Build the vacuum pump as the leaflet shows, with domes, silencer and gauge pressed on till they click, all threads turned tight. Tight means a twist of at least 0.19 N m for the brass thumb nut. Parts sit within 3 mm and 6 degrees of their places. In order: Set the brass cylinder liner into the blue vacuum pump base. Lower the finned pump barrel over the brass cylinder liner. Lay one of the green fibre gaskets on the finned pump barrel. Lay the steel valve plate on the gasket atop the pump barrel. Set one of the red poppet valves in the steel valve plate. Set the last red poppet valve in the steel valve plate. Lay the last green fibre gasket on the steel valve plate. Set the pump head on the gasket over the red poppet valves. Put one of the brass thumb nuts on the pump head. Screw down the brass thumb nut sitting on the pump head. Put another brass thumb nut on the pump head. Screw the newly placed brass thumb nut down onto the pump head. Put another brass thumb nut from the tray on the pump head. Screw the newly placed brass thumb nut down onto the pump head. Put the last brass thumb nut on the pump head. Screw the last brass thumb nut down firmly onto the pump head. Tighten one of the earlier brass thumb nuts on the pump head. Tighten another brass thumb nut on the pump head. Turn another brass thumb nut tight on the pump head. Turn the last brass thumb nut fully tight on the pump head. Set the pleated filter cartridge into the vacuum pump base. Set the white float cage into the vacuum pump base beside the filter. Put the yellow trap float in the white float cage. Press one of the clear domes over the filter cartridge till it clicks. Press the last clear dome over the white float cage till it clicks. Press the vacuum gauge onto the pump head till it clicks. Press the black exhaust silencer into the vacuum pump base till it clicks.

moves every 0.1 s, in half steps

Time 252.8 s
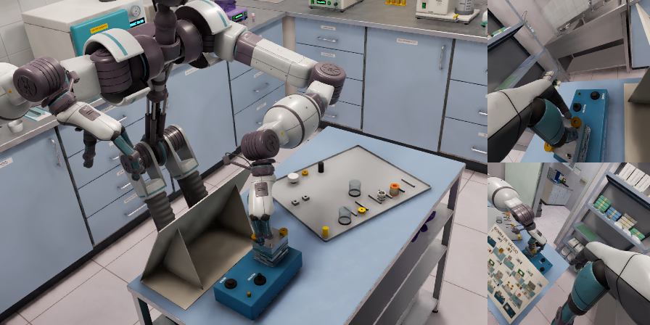C532 R407651497501600500593500463119t521486652i530630654m506630655e283633548 L489729519500600500496500600010t521464653i523421655m509445593e552673643

L485502521t500498500
L463500508t501500500
L452500503i500501499e487500479
L448502502i501505498
L467500482i501509498
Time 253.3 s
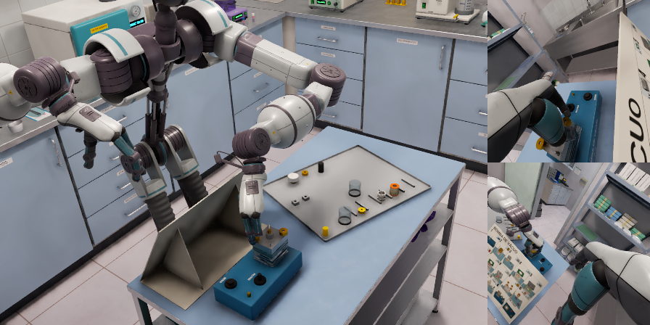C532 R407651497500600500593500463119t521486652i530630654m506630655e283632547 L481729521500600500496500600010t521462653i523418655m509445593e550674641

L491502461
L520500471i500501500
L538500497i500499500
L548500507
L550500507
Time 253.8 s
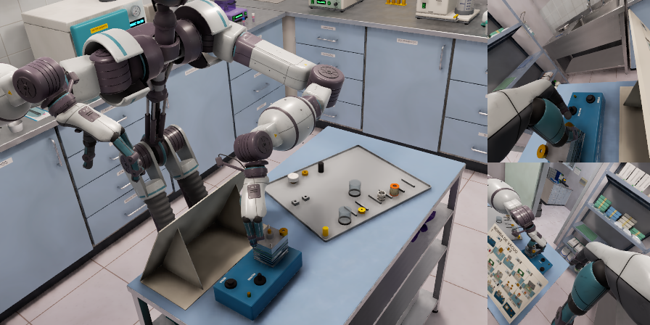C532 R407651497501600500593500463119t521486652i530630654m506630655e283633548 L485729517500600501496499600014t527468654i524422654m509445593e550673640

L537502517t493494498e518492527
L512502529t496493498e516494527
L483502521t500498500e505502510
L463498508t501500500e493504487
L452500503i500501500
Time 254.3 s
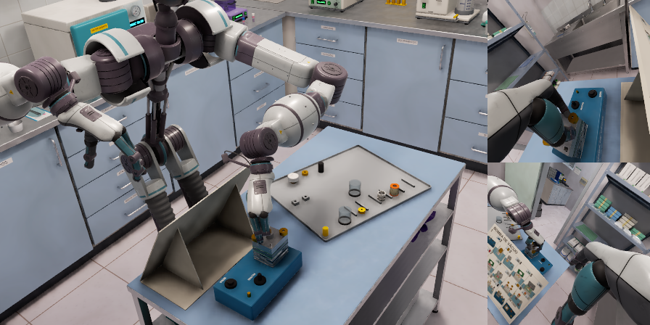C532 R407651497500600500593500463119t521486652i530630654m506630655e283633547 L487729522500600500495500600011t521462653i523416655m509445593e552673643

L448500502t501501500
L465500482i501508499
L491500461i501505499
L520500471i500501500
L538500497
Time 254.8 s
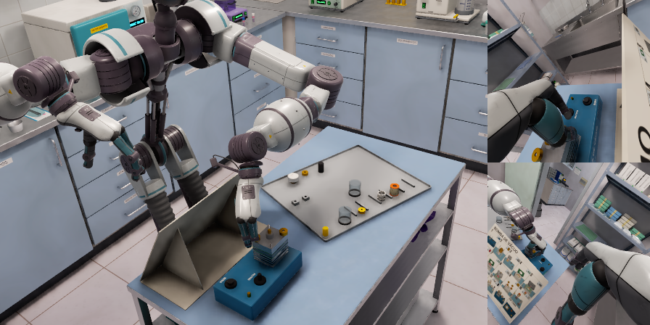C532 R407651497501600500593500463119t521486652i530630654m506630655e283633548 L481729517500600501496499600009t523463653i524422655m509445593e548674637

L548500507i500499500e518490525
L550500507t494497499
L537500517t493494499
L512502527t495493499
L483502521t499498500
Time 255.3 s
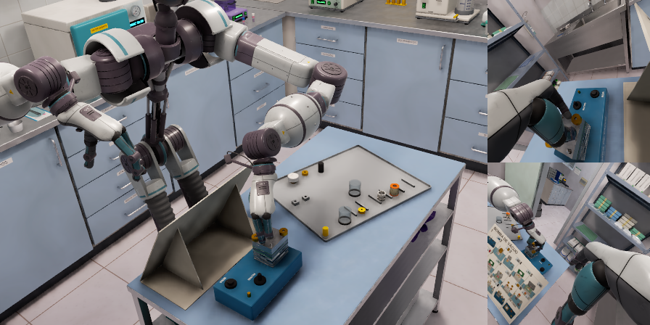C532 R407651497500600500593500463119t521486652i530630654m506630655e283633548 L490729521500600500496500600008t520462653i524421654m509445593e553673644

L463500508t501500500
L452500503i500501500
L446502504t501501500
L465500484i501509499e484498469
L491498459i501506499e482490465
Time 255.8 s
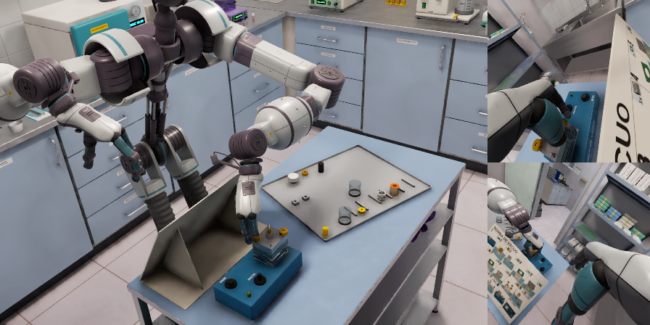C532 R407651497500600500593500463119t521486652i530630654m506630655e283633547 L480729520500600500496500600009t521462653i523421655m509445593e549674639

L520498469i500501500
L538502497i500499500
L548502507
L550500507
L539500517
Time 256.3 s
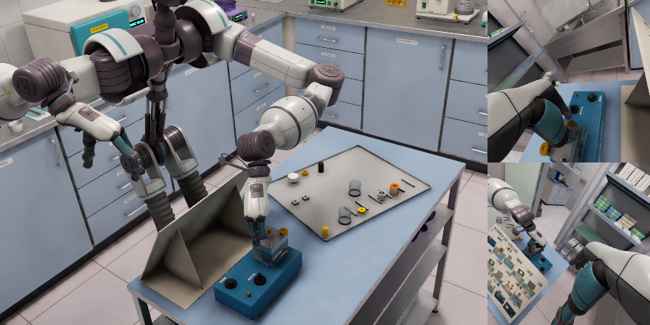C532 R406651497501600500593499463119t521486652i530630654m506630655e283633548 L487728518500600500496500600014t525468654i523422655m509445593e551673641

L518502527t493493498
L502504524t498498500
Lt500499500
Lt502500500
hold
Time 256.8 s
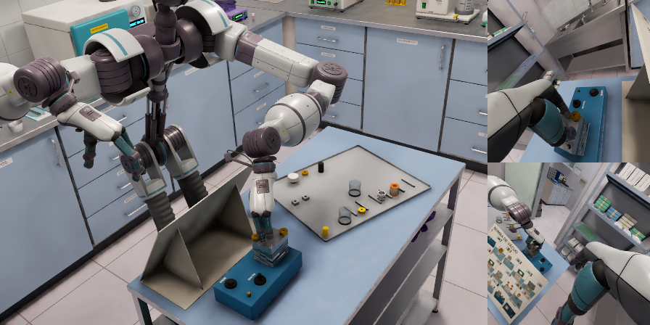C532 R407651497501600500593500463119t521486652i530630654m506630655e283633547 L490729522500600500496500600008t520462653i523421655m509445593e553673645

L500496500t501502500i500498500
L500478500t500506500i499494500e506482496
L504456502i499493500e510470499
L521444515500498500500i499495500e517466515
L542446531500496500500i500499500e525468538
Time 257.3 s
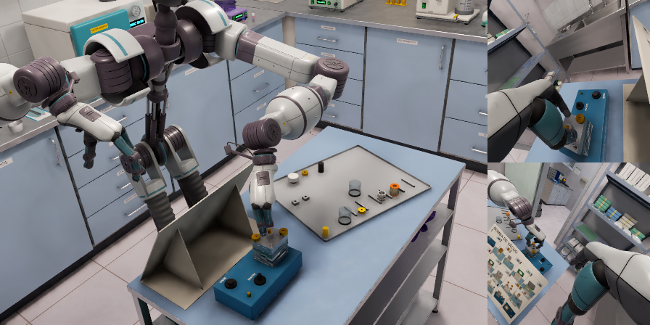C532 R407651497501600500593500463119t521486652i530630654m506630655e283633548 L492721523500600500495500600017t521468653i523415655m509445593e555668646

L563476548500494500500e532482560
L578508557502492502500e533498578
L584528562502492502500e528508586
L582528560500494500500e524506586
L580532560500494500500e520506584
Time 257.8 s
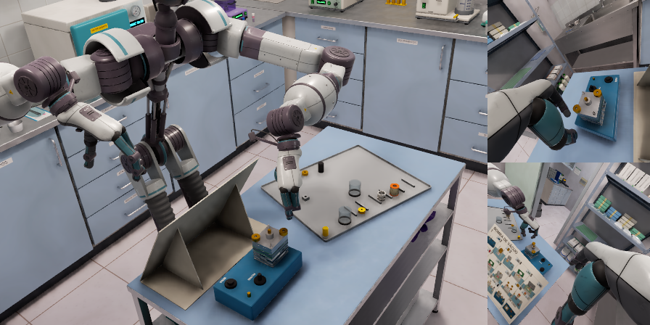C532 R407651497501600500593500463119t521486652i530630654m506630655e283632548 L512721538500600500489500599017t521468653i523415655m509445593e563667667

L578534559500492500500e516508583
L578532559500492500500e514504581
L580532558500492500500e511502579
L580536560502492500500e507502577
L580534558502492500500e505500575
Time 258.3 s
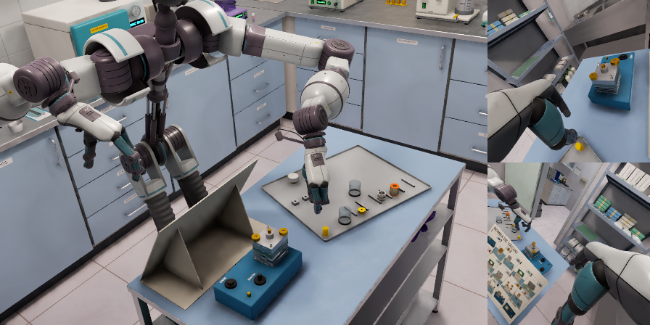C532 R407651497501600500593499463119t521486652i530630654m506630655e283633548 L533731554500600500482500598017t521468653i523415655m509445593e566668689

L580534558500492500500e503500574
L580534560500492498500e501498572
L580532560500494498500e497496570
L578534559500494500500e495496566
L578538557500492500500e494498560
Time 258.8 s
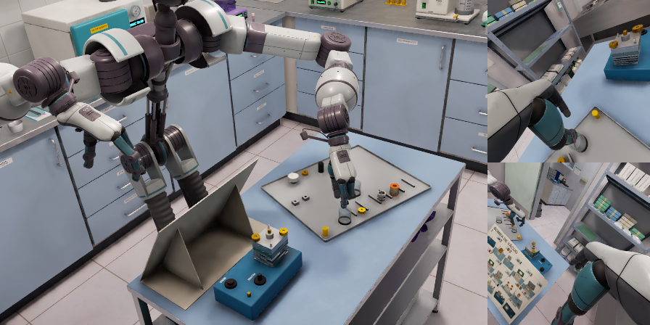C532 R407651497501600500593499463119t521486652i530630654m506630655e283633548 L555740570500600500475500597017t521468653i523415655m509445593e566668708

L576544557500492500500e492504554
L569550551500494500500e493504544
L557554542500494500500
L540548529
L523536518
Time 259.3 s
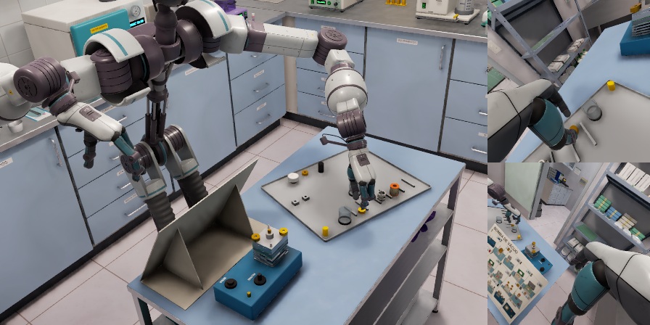C532 R407651497501600500593500463119t521486652i530630654m506630655e283633548 L571753583499600500470500595017t521468653i523415655m509445593e564669719

L511520509
hold
hold
hold
hold
L500512498500498500500
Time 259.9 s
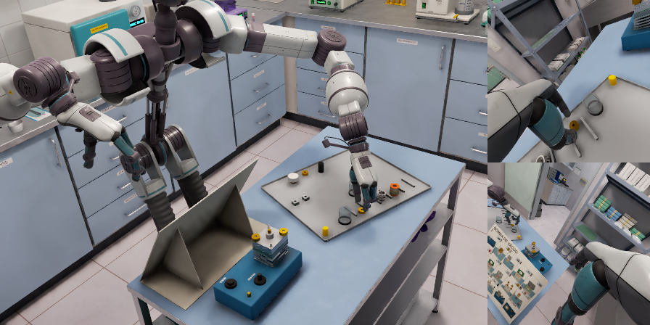C532 R407651497500600500593500463119t521486652i530630654m506630655e283633547 L573756584500600500470500595017t521468653i523415655m509445593e564670720

L500526496
L500530496
L502522498
L500514500
hold
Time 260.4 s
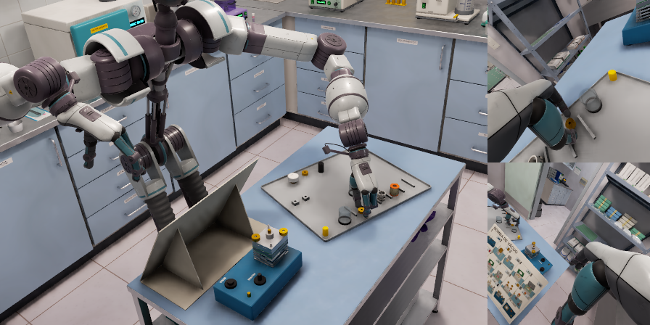C532 R407651497500600500593500463119t521486652i530630654m506630655e283633547 L573761583500600500469500595017t521468653i523415655m509445593e563673718

hold
L500500500
hold
hold
hold
L500498498
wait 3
Lt500497500i500503500
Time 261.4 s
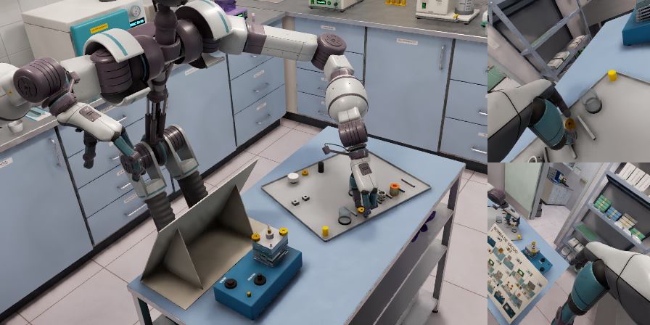C532 R407651497500600500593500463119t521486652i530630654m506630655e283633547 L573761583500600500469500595017t521468653i523415655m509445593e563673718

Lt500496500i500505500
L500500500500498500500t500496500
Lt500497500i500505500
Lt500497500i500505500
Lt500497500i501505500
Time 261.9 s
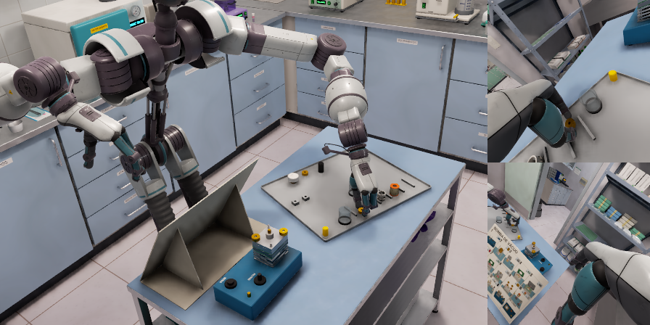C532 R407651497500600500593500463119t521486652i530630654m506630655e283633547 L573761583500600500468500595009t521464653i523422655m509445593e563673718

Lt500499500i500502499
Lt501495499i501505498m500500497
Lt501492498i501508498m500501496
Lt501491498i501508498
Lt501491498i501508498m500500496
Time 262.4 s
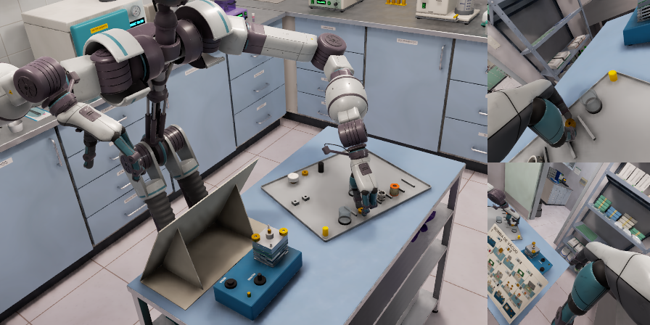C532 R407651497500600500593500463119t521486652i530630654m506630655e283633547 L573761583500600500468500595008t521463653i524423655m509446590e563673718

Lt501490498i501509498m500500496
Lt502490498m500500496
Lm500500496
hold
Lt502491498m500500496
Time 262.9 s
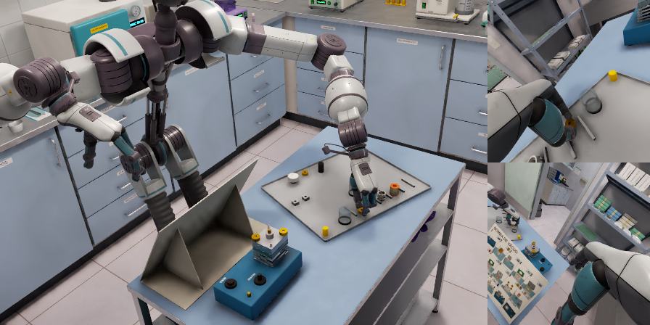C532 R407651497500600500593500463119t521486652i530630654m506630655e283633547 L573761583500600500468500595007t521462653i523423655m509446583e563673718

hold
Lm500500496
hold
L500498500m500499498
L500478500500502500500
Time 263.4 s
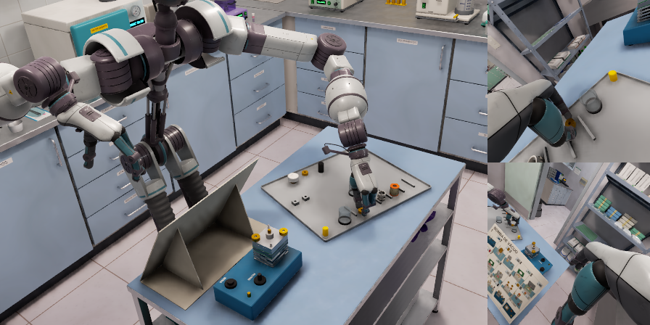C532 R407651497500600500593500463119t521486652i530630654m506630655e283633547 L573761583500600500468500595008t521462653i523423655m509445579e563673718

L496452496500504500500e508474505
L481430483500512500500e510464495
L464424469500520500500e511466481
L451434455500528500500e512472465
L444456446500536500500
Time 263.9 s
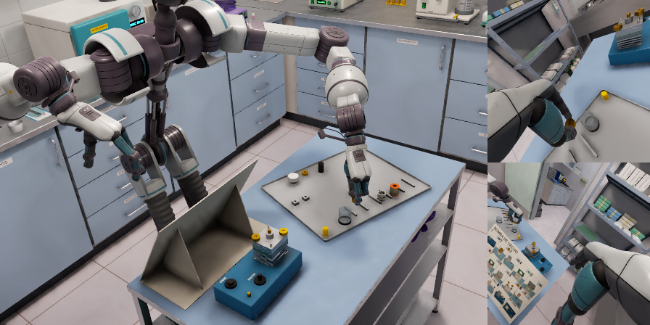C532 R407651497500600500593500463119t521486652i530630654m506630655e283632547 L564744575501600500486500599008t521462653i523423655m509445579e566666715

L442466442500538500500
L442468442500538502500
L440472444502538502500
L440474444500536500500e505490434
L440474444500536500500
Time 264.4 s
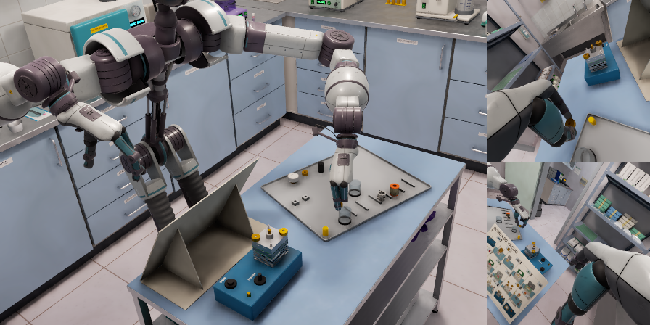C532 R407651497500600500593500463119t521486652i530630654m506630655e283633547 L548736560501600500521500598008t521462653i523423655m509445579e568664698

L442474444500538500500
L440474444500538502500
L440474444500536502500
L442474444500536500500e491496421
L440474444500538500500e488494417
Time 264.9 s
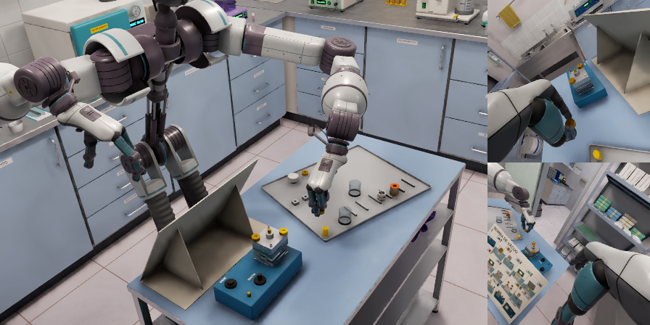C532 R407651497500600500593500463119t521486652i530630654m506630655e283633547 L532729545501600500554500584008t521462653i523423655m509445579e566663678

L440474444500538500500e484498417
L440474444500536500500e478500414
L440476444500536500500e474500414
L442472444500536500500e470498412
L440476444502536500500e466498409
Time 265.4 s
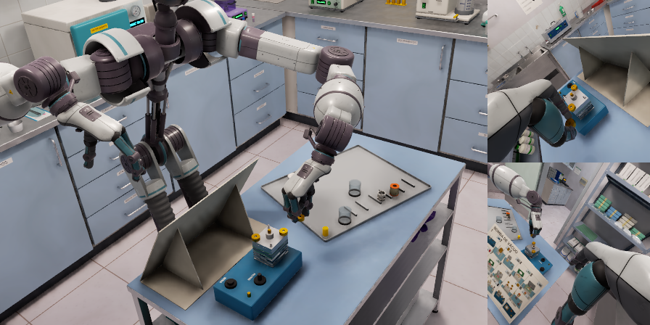C532 R407651497500600500593500463119t521486652i530630654m506630655e283632547 L516722530500600500579500561008t521462653i523423655m509445579e560663655

L440474444500536500500e460494407
L440476444500538498500e456492409
L442480444500536498500e450492408
L441496448500534500500e446500410
L447504450500532500500e443500420
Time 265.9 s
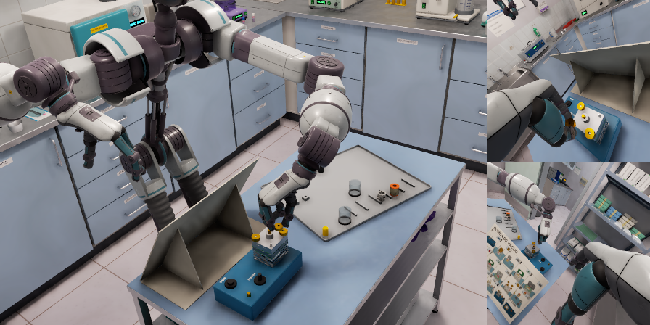C532 R407651497500600500593500463119t521486652i530630654m506630655e283633547 L500718515500600499595500531008t521462653i523423655m509445579e548662631

L462522465500524498500e454508441
L479530481500514498500t503491498m500499500e470512468
L494524494e487510487
L500510500
L502504502
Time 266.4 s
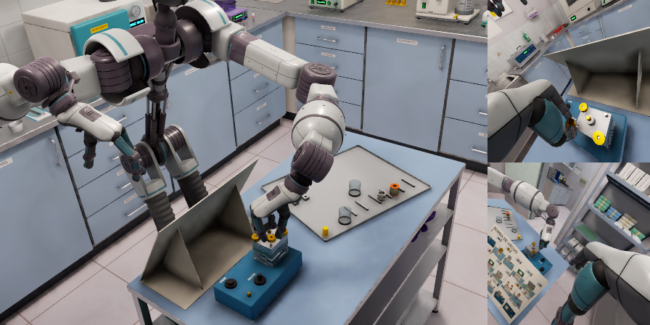C532 R407651497500600500593500463119t521486652i530630654m506630655e283633547 L496723511501600500598499522008t522462653i523423655m509444579e540664622

L500504500
hold
hold
hold
hold
hold
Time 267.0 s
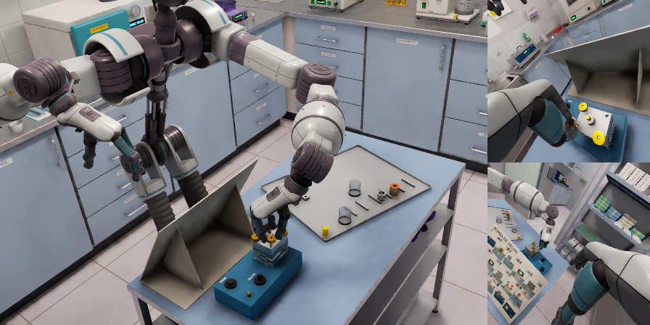C532 R407651497500600500593500463119t521486652i530630654m506630655e283633547 L496723511501600500598499522008t522462653i523423655m509444579e540664622

hold
L498500502
L496502504500500498500
L496506506
L498508504
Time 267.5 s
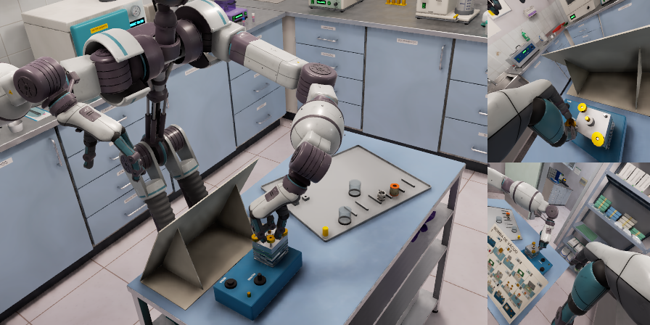C532 R407651497500600500593500463119t521486652i530630654m506630655e283633548 L495724511502600500598498522008t522462653i523423655m509444579e541664622

L500508502
L500508500
L500508500
L500510500
L500510500
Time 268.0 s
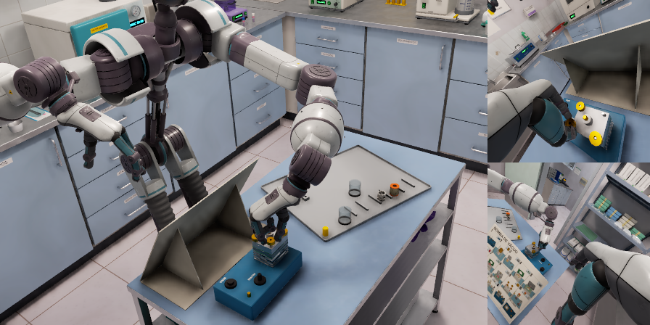C532 R407651497500600500593500463119t521486652i530630654m506630655e283633547 L495726512502600500597498522008t522462653i523423655m509444579e540666623

L500510500
L500506500
L500504500
L500502500
hold
Lt500491497
Lt500495499i500505499
Lt501500500i500501500
Lt500501500i500499500
hold
Lt500501500i500499500
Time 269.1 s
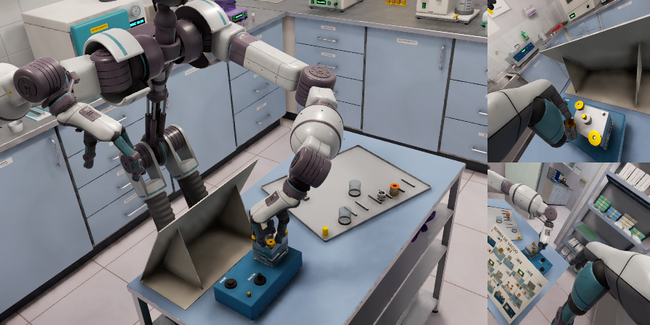C532 R407651497500600500593500463119t521486652i530630654m506630655e283633547 L495728512502600500597498522011t522464653i523422655m509444579e540667623

Lt500501500i500499500
L495502488t500504500i499496500
L488504467500500504500
L500504464502500506500i500498500
L529502484e491494487
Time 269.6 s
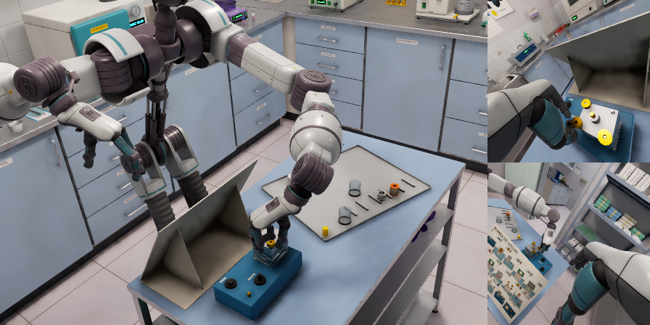C532 R407651497500600500593500463119t521486652i530630654m506630655e283633547 L495729506499600501598501522016t522468653i523418655m509444579e536668618

L540500501t500499500i500500499m500502503
L526500506t500498500m500502508
L506500504m500502509
Lm500499506
Lm500500503
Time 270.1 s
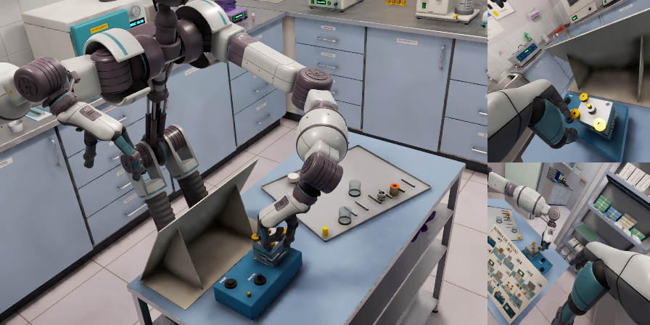C532 R407651497500600500593500463119t521486652i530630654m506630655e283633548 L500728507499600500597501522014t522466653i523418654m509446587e537667619

Lm500500503
Lt499500500m500500503
L500502500m500500503
Lm500500503
hold
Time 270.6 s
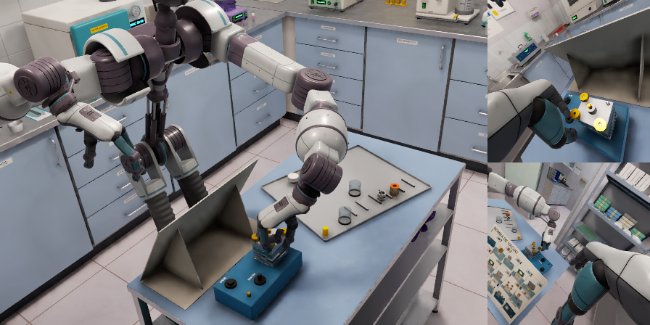C532 R407651497500600500593500463119t521486652i530630654m506630655e283633547 L500729507499600500597501522014t521466653i523418654m509446592e536667618

hold
L491500519t500497500i500502500
L481500537t500498500i500501500
L485500545t501495499i501504499m500499498
L489500543t500493498i501509498m500501496
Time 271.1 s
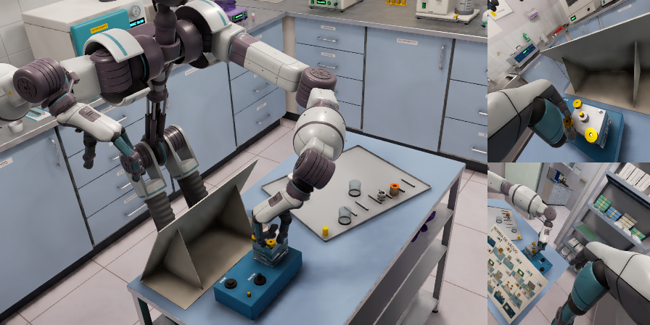C532 R407651497501600500593500463119t521486652i530630654m506630655e283633548 L496729514500600500597500522010t522463653i523419654m509446591e541668624

L482500525t500493498i501509498m500501496e515498519
L470500502t500494499i501507499m500500496
L480498477m500500496
L499502462t500506502i499494502m499499505
L505500452t496503501i499495502
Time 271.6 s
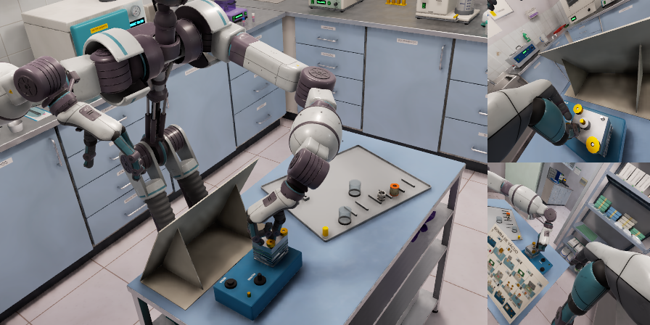C532 R407650497500600500593500463119t521486652i530630654m506630655e283633547 L493729512499600501597500523008t532463653i524423654m508447589e540668623

L508502448t492504501m500500503
L523502463i500499500m500499502
L537502492t492493498
L525498522t496497499e524494524
L499496542t499499500
